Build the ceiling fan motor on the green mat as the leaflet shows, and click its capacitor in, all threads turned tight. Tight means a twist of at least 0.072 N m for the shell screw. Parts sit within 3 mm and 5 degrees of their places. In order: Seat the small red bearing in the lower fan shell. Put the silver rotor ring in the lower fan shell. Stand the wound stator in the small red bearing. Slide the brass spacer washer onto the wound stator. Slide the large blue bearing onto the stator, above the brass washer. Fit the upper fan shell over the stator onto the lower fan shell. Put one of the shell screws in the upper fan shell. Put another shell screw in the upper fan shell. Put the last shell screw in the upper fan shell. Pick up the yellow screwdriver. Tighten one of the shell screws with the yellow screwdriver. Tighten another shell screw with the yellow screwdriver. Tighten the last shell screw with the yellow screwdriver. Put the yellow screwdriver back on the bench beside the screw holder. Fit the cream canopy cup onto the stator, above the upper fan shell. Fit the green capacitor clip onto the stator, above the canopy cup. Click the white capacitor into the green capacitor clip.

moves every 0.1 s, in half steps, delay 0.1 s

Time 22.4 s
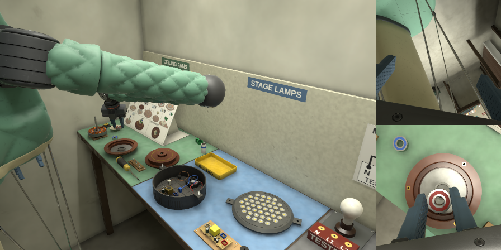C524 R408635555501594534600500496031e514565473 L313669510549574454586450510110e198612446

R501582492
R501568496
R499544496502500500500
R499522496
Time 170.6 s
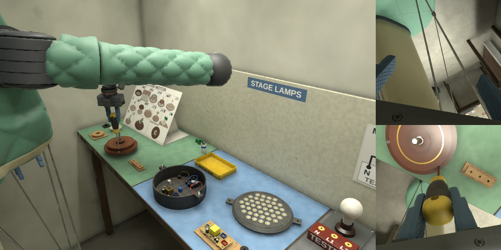C524 R410617534501600503596499472031e519545474 L313669509549574454586450510110e198612446

R500502498500616502500
R499502496500616502500
R499502496500616502500
R502502498500616502500
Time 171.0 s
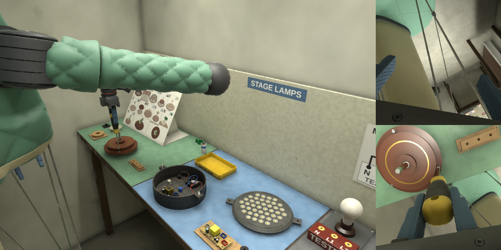C524 R410617534503600501543500410031e518553473 L313669510549574454586450510110e198612446

R502502498501618504500e494540487
R500502498500618502500
R500502498500614502500
R500502498502616502500
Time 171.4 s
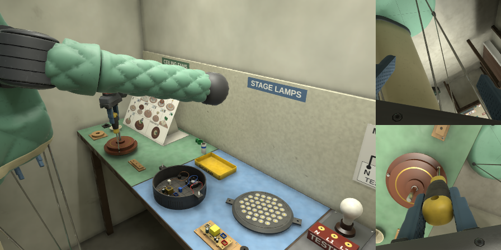C524 R410617534503600499462500408031e517561471 L313669509549574454586450510110e198612446

R502504498502618502500
R502504498502618502500e491544481
R502504498502616502500
R502504498502618502500
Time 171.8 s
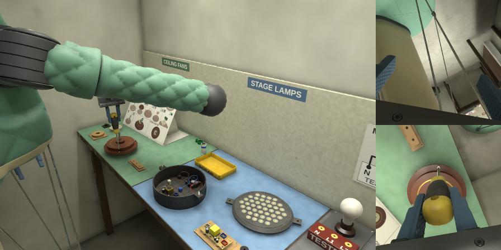C524 R410617534501600498406500467031e515570468 L313669509549574454586450510110e198612446

R502504498502616502500
R500504498502616500500e489546482
R500504498502616500500
R502504498502618500500
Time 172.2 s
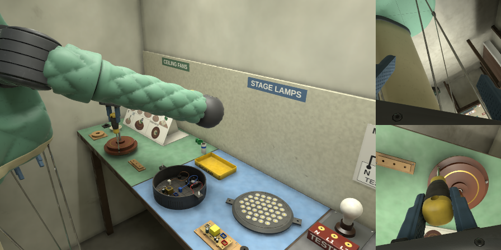C524 R410617534500600498412501547031e513579465 L313669509549574454586450510110e198612446

R502504498502622502500e482552477
R504502497502612502500
R502490498500574502500e499506496
R502478498500522500500e516462514
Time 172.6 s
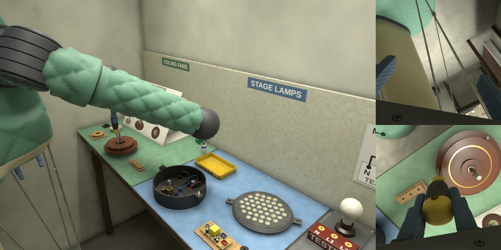C524 R410617534498600500474500596031e509589461 L313669509549574454586450510110e198612446

R502476498500458500500e522442521
R499484496500412500500e519446519
R499490496500388500500e517452518
R499490496500386500500e513456518
